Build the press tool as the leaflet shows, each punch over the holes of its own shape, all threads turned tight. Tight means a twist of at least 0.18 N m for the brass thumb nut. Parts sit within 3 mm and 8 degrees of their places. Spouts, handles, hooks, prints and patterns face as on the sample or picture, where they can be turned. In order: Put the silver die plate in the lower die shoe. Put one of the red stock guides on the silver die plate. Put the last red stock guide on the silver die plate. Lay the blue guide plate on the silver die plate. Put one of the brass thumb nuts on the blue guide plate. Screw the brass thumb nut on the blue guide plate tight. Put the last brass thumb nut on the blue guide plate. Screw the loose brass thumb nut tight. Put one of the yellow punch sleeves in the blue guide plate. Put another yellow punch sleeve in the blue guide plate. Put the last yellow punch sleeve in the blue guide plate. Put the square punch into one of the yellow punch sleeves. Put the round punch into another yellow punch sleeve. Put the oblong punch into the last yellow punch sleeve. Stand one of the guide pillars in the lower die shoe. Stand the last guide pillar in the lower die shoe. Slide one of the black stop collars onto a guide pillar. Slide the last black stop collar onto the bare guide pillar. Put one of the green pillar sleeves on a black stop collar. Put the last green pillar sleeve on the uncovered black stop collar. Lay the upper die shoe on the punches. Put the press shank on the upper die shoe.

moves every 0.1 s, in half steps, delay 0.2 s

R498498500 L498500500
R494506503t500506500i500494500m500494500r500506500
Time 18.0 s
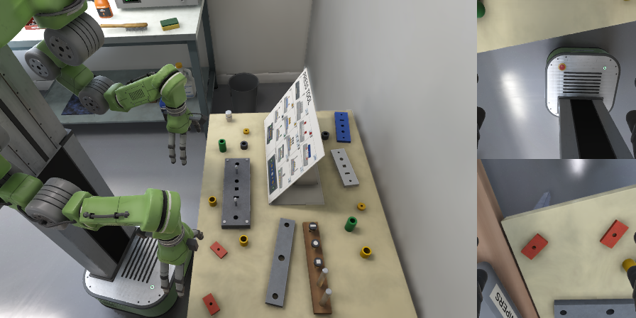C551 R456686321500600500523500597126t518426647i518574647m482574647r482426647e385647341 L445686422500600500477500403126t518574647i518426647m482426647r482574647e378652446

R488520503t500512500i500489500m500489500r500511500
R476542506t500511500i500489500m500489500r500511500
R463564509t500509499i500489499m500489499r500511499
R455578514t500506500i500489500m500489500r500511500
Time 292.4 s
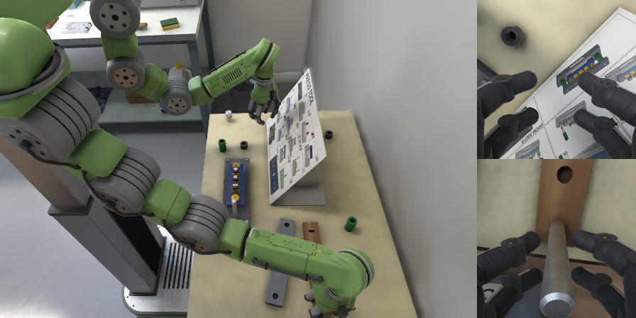C551 R545713300500600500599500516025t518479647i518520647m482521647r482479646e472641323 L512691457500600500576500565033t519525647i518476646m482476647r482524646e440652443

R498522502
R498510500
hold
hold
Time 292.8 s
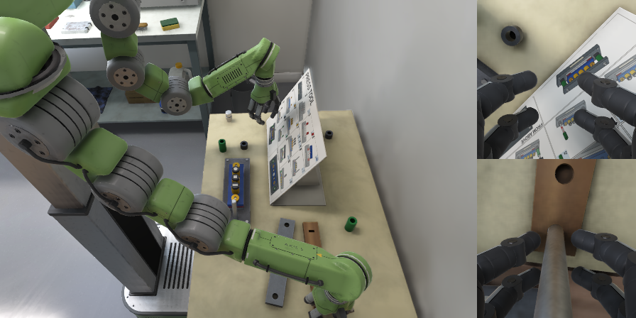C551 R546718300500600500599500516025t518479647i518520647m482521647r482479646e473640322 L512691457500600500576500565033t519525647i518476646m482476647r482524646e440652443

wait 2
R498500502t500504500i500497500m500497500r500502500
R498502502t500506500i500494500m500492500r500508500
Rm500495500r500510500
Rt500506500i500494500m500495500r500505500
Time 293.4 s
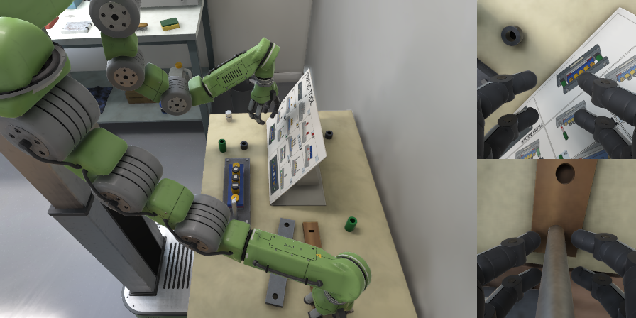C551 R546718300500600500599500516024t518480647i518520647m482521647r482479646e473640323 L512691457500600500576500565033t519525647i518476646m482476647r482524646e440652443

Ri500495500m500495500r500505500
Rt500509496i500488495m500488495r500510495
R498490500t500518491i500475487m500476488r500523488
R498482502t500521489i500470483m500474485r500526485
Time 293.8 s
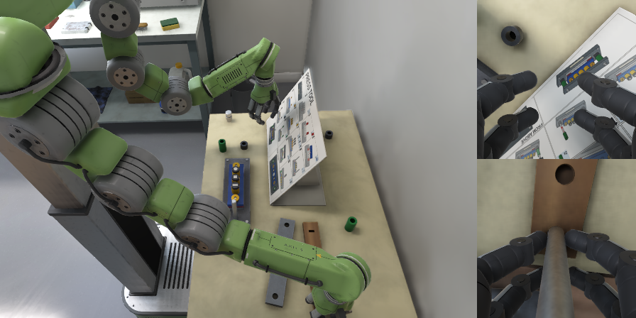C551 R546719300500600500599500516012t518486647i518514647m482513647r482488646e473640323 L512691457500600500576500565033t519525647i518476646m482476647r482524646e440652443

R497464504500498500500t500518491i500474486m500482491r500518491
R493448509500494500500i500474487
R480440526500486500500t501517492i500475488m500484492r500516492
R468442546500474500500t501516492i500476488m500485492r500515492
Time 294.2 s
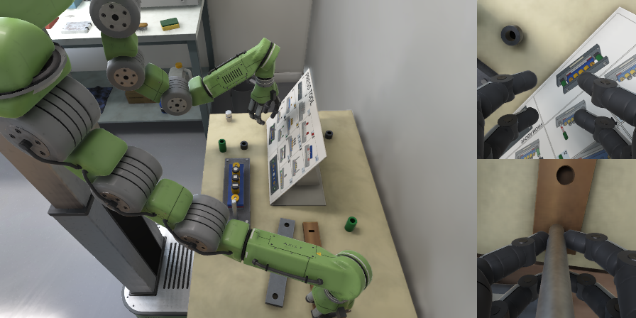C551 R545715301500600500599500516009t518488646i518513646m482505643r482495643e472640323 L512691457500600500576500565033t519525647i518476646m482476647r482524646e440652443

R454450569500460500500t500516493i500477489m500486493r500514493
R444458585500450500500t500515493i500478489m500487493r500513493
R437466596500446502500i500479490m500487494r500513494
R434470600500442502500m500488494r500512494
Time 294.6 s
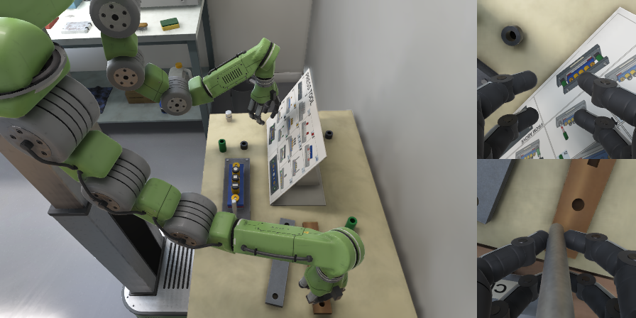C551 R538702312501600500592499539009t518488646i518513646m482505643r482495643e460647331 L512691457500600500576500565033t519525647i518476646m482476647r482524646e440652443

R434472602500440502500t500514493
R434472602502440502500t500514494i500480491
R434472602502440502500r500512495
R432472602502440502500
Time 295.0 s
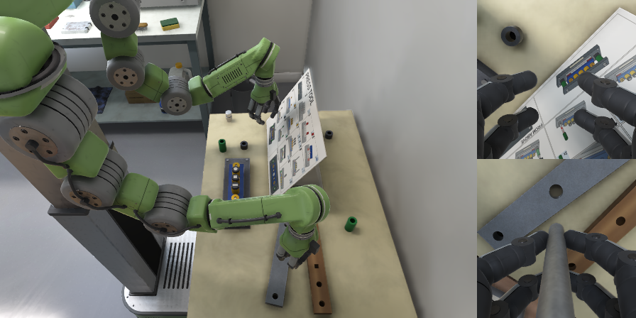C551 R526697331501600499571500570009t518488646i518513646m482506643r482495643e449650337 L512691457500600500576500565033t519525647i518476646m482476647r482524646e440652443

R432472602500442502500
R434472600500442502500t500513494i500481491m500489495r500511494
R442474589502446502500t500512495i500482492m500490496r500510495
R449478576502454502500m500491496r500509495
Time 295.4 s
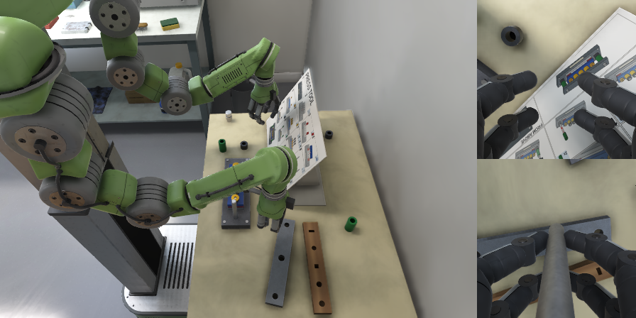C551 R510690356501600499529500596009t518488646i518513646m482506644r482495644e435649343 L512691457500600500576500565033t519525647i518476646m482476647r482524646e440652443

R463484554502468502500i501483493r500509496e485482506 Le502502500
R475490533502480502500m500491496r500508496e492482503 Le502504500
R488496517t500511495i501484493e498492502
Ri501484493m500492496e502498502
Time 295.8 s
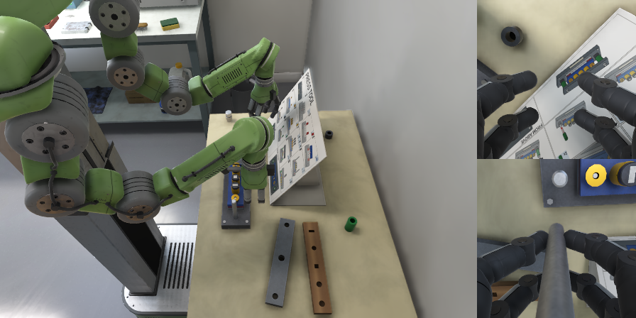C551 R501686370501600500501500600009t518488647i518513647m482506644r482495644e431647345 L512691457500600500576500565033t519525647i518476646m482476647r482524646e441652443

Ri501484493r500507496
hold
R498498498500498500500 B500500501
B502500506
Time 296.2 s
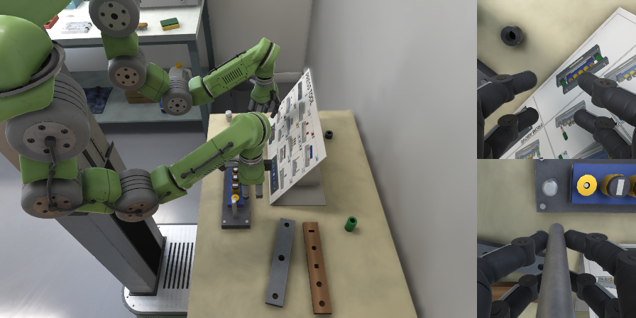C551 R500685372500600500498500600009t518488647i518513647m482506644r482494644e431646345 L512691457500600500576500565033t519525647i518476646m482476647r482524646e441653443

Rt500512495i501483492m500491496r500509496 B506499517
B511498530
B515497542
B519497552
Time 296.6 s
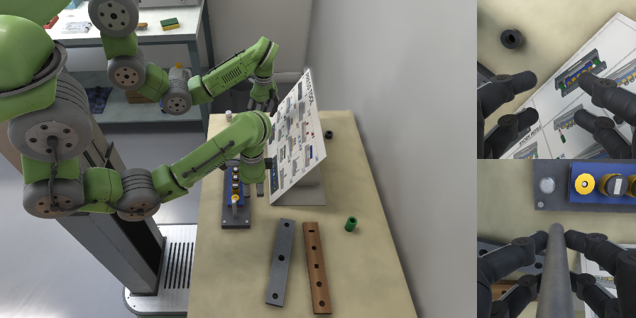C551 R501685375500600500493500600009t518488647i518513647m482506644r482494643e436646346 L511690461500600500574500568033t519525647i518476646m482476647r482524646e441653444

B522497561
B525496567
B526496573
B527496576
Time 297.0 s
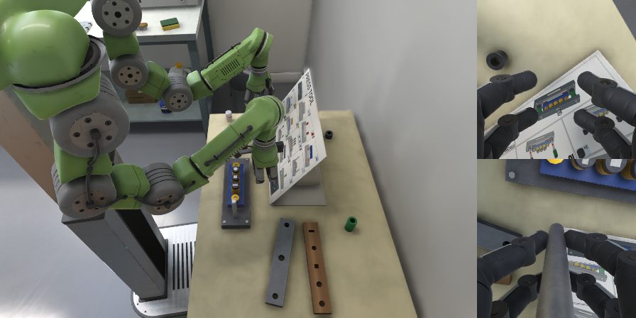C551 R510685388500600500479500598009t518488647i518513647m482506644r482494644e447646350 L508691475500600500564500577033t519525647i518476646m482476647r482524646e440653448

B527497576
Ri501483492 B527497575
Ri501483492 B526497571
Ri501483492 B524496567
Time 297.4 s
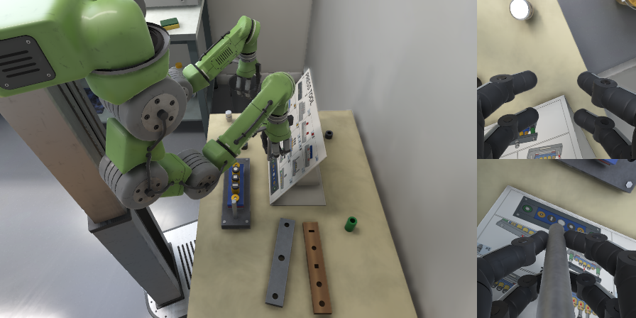C551 R519685412500600500458500591009t518488647i518513647m482506644r482494644e467646361 L497691496500600500544500590033t519525647i518476646m482476647r482524646e437653454

Ri501483492 B521497559
Ri501483492 B518497549
Ri501483492 B514498539
Ri502483492 B510498528
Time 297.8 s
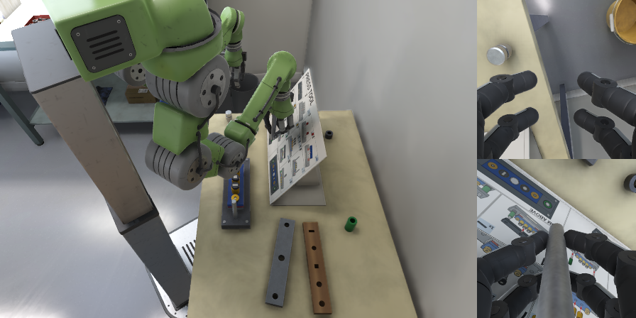C551 R523686435500600500440500580009t518488647i518513647m482506644r482494644e482646374 L485691513500600500525500597033t519525647i518476646m482476647r482524646e434653460

Ri502483492 B505499515
Ri502483492
Ri502483492
Ri502483492
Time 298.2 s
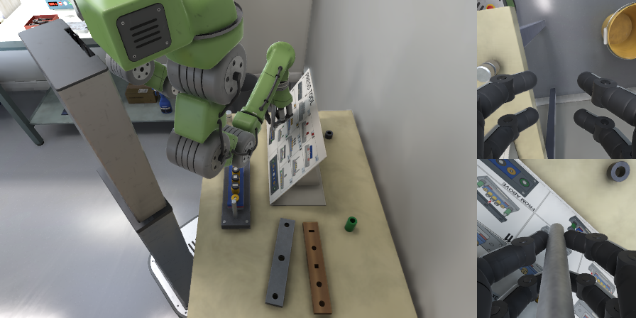C551 R523686446500600500433500575009t518488647i518513647m482506644r482494644e487646380 L478691519500600500517500599033t519525647i518476646m482476647r482524646e432653462

Ri502483492
Ri502483492
Ri502483492
Ri502483492
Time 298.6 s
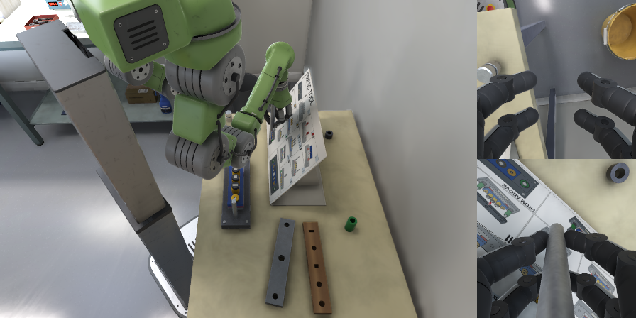C551 R522685445500600500433500575009t518488647i518513647m482506644r482494644e487646380 L477690519500600500517500599033t519525647i518476646m482476647r482524646e432653462

Ri502483492
Ri502483492
Ri502483492
R494500497500498500500i502483492
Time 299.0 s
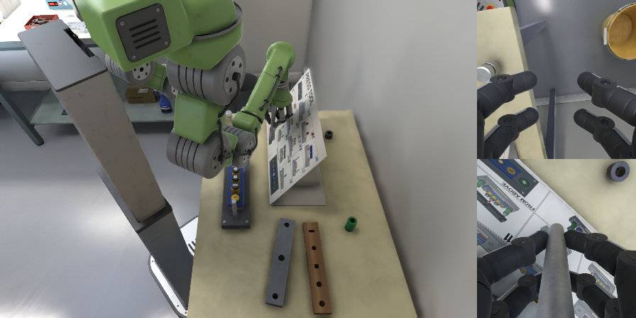C551 R523686445500600500433500575009t518488647i518513647m482506644r482494644e487646380 L478691519500600500517500599033t519525647i518476646m482476647r482524646e432653462

R488506492500492500500i502483492
R475516488500484500500i502483492
R456528481500476500500i502483492
R439540475500466500500i502483492
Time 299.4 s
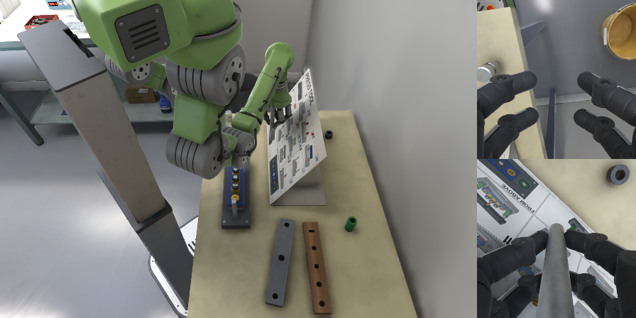C551 R521686445500600500431500573009t518488647i518513647m482506644r482494644e487646380 L477691519500600500517500599033t519525647i518476646m482476647r482524646e432653462

R424550467500456500500i502483492
R415554464500450500500i502483492
R414556462501448501500i502483492
R419554465501452501500i502483492
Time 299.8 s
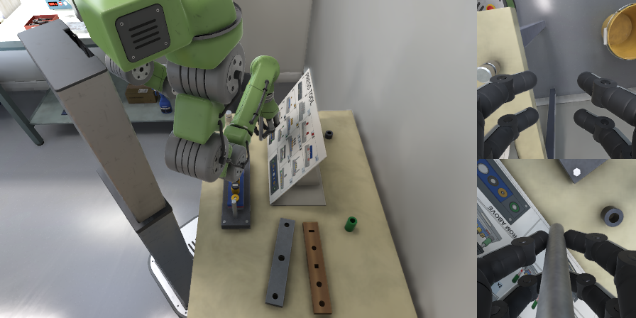C551 R509695440500600500416500554009t518488647i518513647m482506644r482494644e481650370 L477691519500600500517500599033t519525647i518476646m482476647r482524646e432653462

R432546470499460501500i502483492
R449536477499468501500i502483492
R464524484501478501500i503483492
R478512491501488501500i503483492
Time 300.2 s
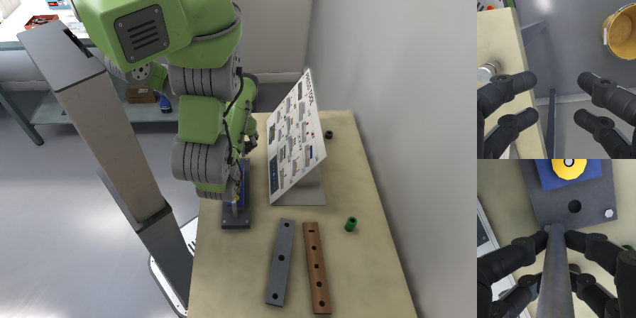C551 R491708432501600500402501518009t518488647i518513647m482506644r482494644e479653356 L477691519500600500517500599033t519525647i518476646m482476647r482524646e432653462

R490502495i503483492
Ri503483492
Ri503483492
Ri503483492
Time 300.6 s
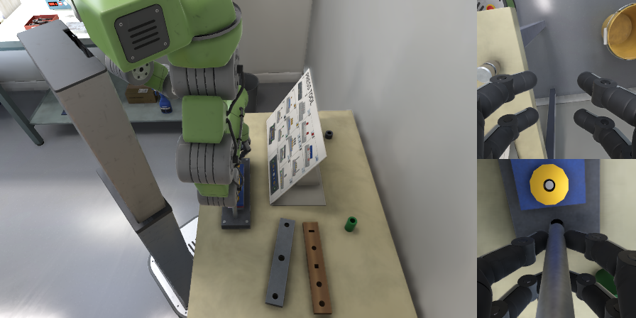C551 R487710431500600500400500510009t518488647i518513647m482506644r482494644e479653354 L478691519500600500517500599033t519525647i518476646m482476647r482524646e432653462

R499500499i503483492
R499504499i503483492
R499510499i503483492
R500512500499500499500i503483492
R500514500i503483492
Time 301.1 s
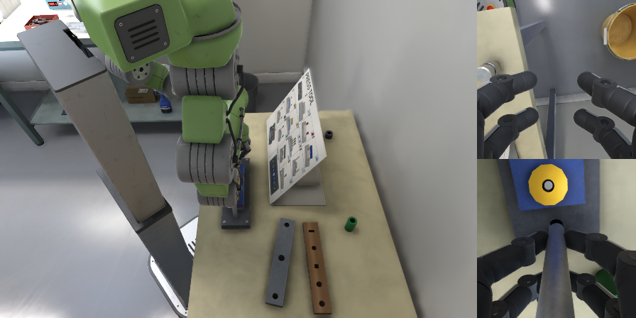C551 R487711431500600500400500510009t518488647i518513647m482506644r482494644e479653354 L478691519500600500517500599033t519525647i518476646m482476647r482524646e432653462

R500514500i503483492
R499512499i503483492
R499510499i503483492
R500510497i503483492
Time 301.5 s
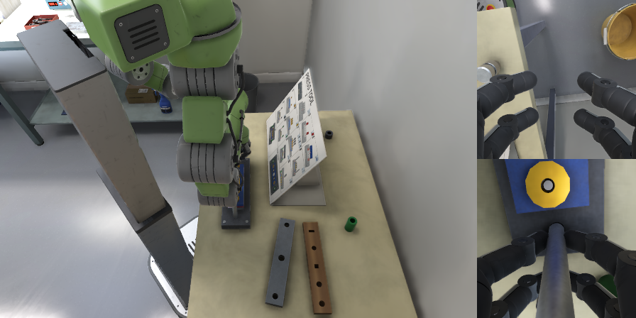C551 R487714431500600499400500510009t518488647i518513647m482506644r482494644e479654355 L478691519500600500517500599033t519525647i518476646m482476647r482524646e432653462

R500508497i503483492
Ri503483492
Ri503483492
Ri503483492
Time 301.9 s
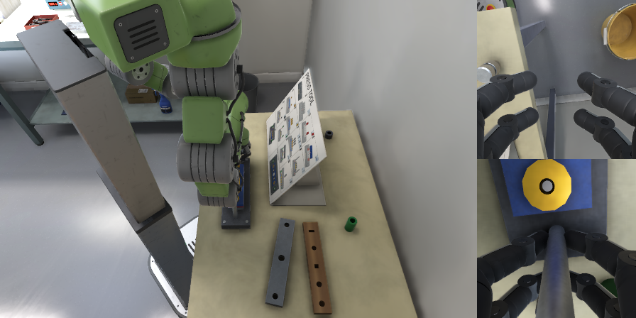C551 R487716431500600499401500510009t518488647i518513646m482506644r482494644e479654355 L477691519500600500517500599033t519525647i518476646m482476647r482524646e432653462

Ri503482492
Ri503482492
R499504499t500507497i502490496m500495498r500505498
R499508499503500500500t500501500i500499500m500499500r500501500
R500508500507500499500t500499500i500501500m500501500r500499500
R500504506514500498500t500498500i500501500m500502500r500498500
R500498511520500498500t500498500i500502500m500502500r500498500
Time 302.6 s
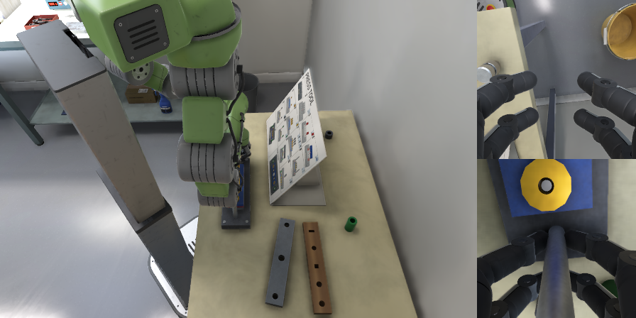C551 R487717431500600500401500510010t518487647i518514647m482506644r482494644e479655354 L477691519500600500517500599033t519525647i518476646m482476647r482524646e432653462

R500498511523500498500t500497500i500502500m500503500r500497500
R501496513524500497500t500495500i500505500m500508501r500492501
R501496513524500497500i500503500m500509502r500491502
R501498513526500498500m500508502r500492502
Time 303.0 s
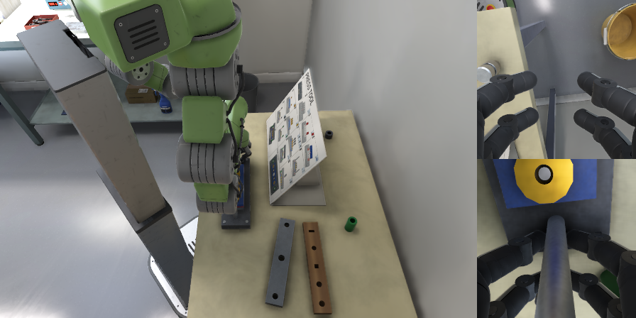C551 R487717434502599515401501510016t518484647i518516647m482509644r482491644e479654347 L477691519500600500517500599033t519525647i518476646m482476647r482524646e432653462

R501498513526500498500i500501500
R500498511523500498500m500503501r500497501
R498502507517500498500
R500508503510500499500
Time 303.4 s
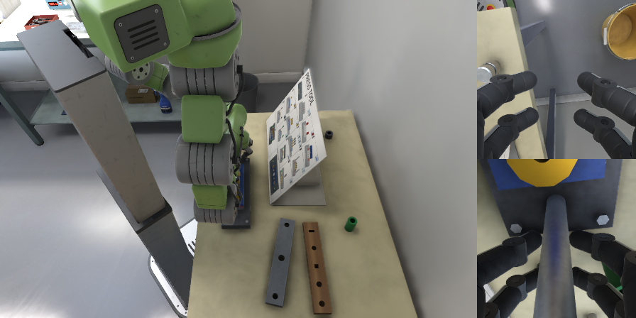C551 R488716438504595530401501510022t518481647i518519647m482517646r482482646e478654342 L477691519500600500517500599033t519525647i518476646m482476647r482524646e432653462

R500512500506500500500m500501500
R500514497
hold
R500516497
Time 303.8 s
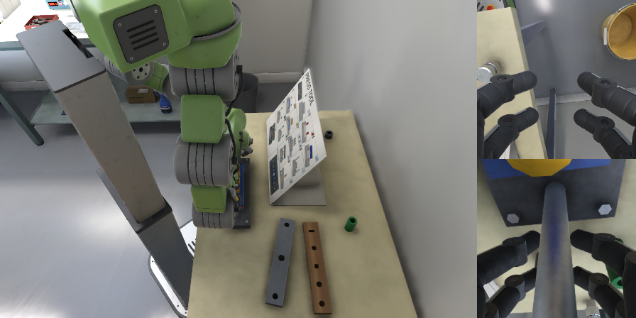C551 R488715439504593537401500510023t518481647i518519647m482519647r482481647e478653340 L477690519500600500517500599033t519525647i518476646m482476647r482524646e432653462

hold
hold
R500502497t500495500i500505500m500505500r500495500
R500492500t500491500i500509500m500509500r500491500
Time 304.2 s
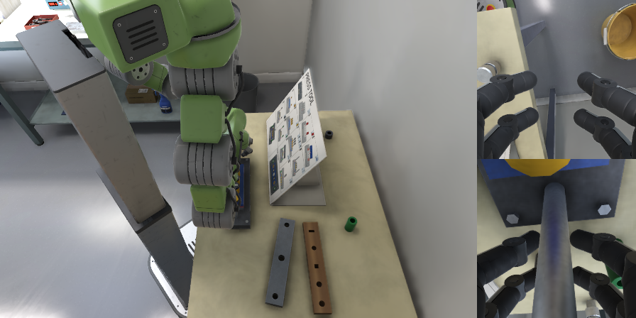C551 R488715439504593536401500510023t518481647i518519647m482519647r482481647e478653340 L477690519500600500517500599033t519525647i518476646m482476647r482524646e432653462

R500484503
R500478500
R499464499
R499446499r500499500
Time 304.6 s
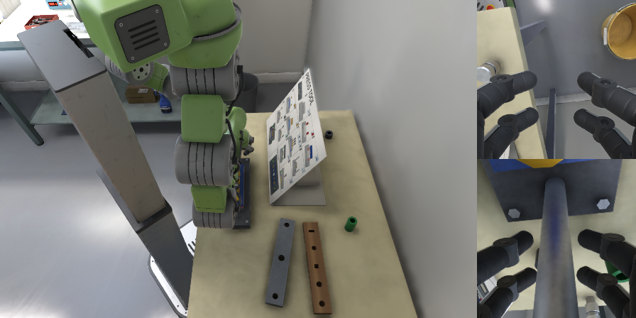C551 R488713439504593537401500510038t518473647i518527647m482527647r482473647e478653339 L478691519500600500517500599033t519525647i518476646m482476647r482524646e432653462

R500424500
R506410500499496499500
R521406505496488496500
R539412513495480494500
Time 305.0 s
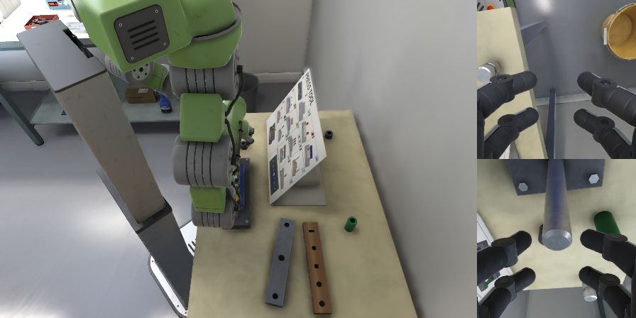C551 R488697439504592538400501509040t518472647i518528647m482528647r482472647e477651340 L477691519500600500517500599033t519525647i518476646m482476647r482524646e432653462

R563422521490470493500
R582434525488462490500e503480595 Le500502500
R596440528486456488500
R601440530486452488500
